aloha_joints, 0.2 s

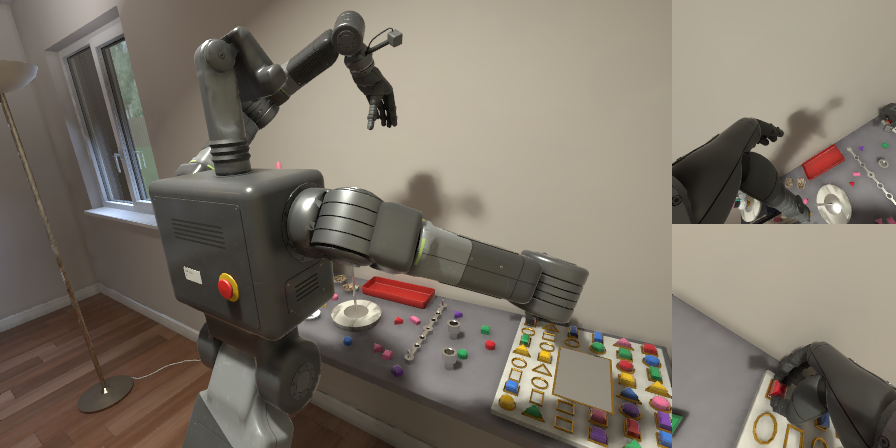R joints 54 49 -71 63 57 -37 26, 589 -413 33, 0 0 -100, 100 -7 0, 18, tips 15 29 124, 24 61 126, 6 62 125, -10 42 56, -22 42 51. L joints 128 4 -77 75 88 -103 72, 420 -66 591, 0 0 -100, -100 0 0, 96, tips 15 12 123, 21 -106 124, 4 -106 125, -13 -107 122, -28 -104 102. Torso joints 377. Base. Camera -379 -496 608, 76 58 -29, 58 -81 -9
[2.239, 0.066, -1.337, 1.317, 1.531, -1.804, 1.250, 1.00, 0.015, 0.012, 0.123, 0.021, -0.106, 0.124, 0.004, -0.106, 0.125, -0.013, -0.107, 0.122, -0.028, -0.104, 0.102, 0.948, 0.860, -1.238, 1.093, 0.997, -0.645, 0.453, 0.19, 0.015, 0.029, 0.124, 0.024, 0.061, 0.126, 0.006, 0.062, 0.125, -0.010, 0.042, 0.056, -0.022, 0.042, 0.051, 0.377, 0.000, 0.000, 0.000]

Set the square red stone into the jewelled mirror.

[2.239, 0.065, -1.337, 1.316, 1.530, -1.804, 1.250, 1.00, 0.015, 0.012, 0.123, 0.021, -0.106, 0.124, 0.004, -0.106, 0.125, -0.013, -0.107, 0.122, -0.028, -0.104, 0.102, 0.945, 0.859, -1.238, 1.092, 0.994, -0.644, 0.456, 0.20, 0.015, 0.028, 0.124, 0.024, 0.063, 0.126, 0.006, 0.064, 0.125, -0.010, 0.043, 0.056, -0.021, 0.042, 0.051, 0.377, 0.000, 0.000, 0.000]
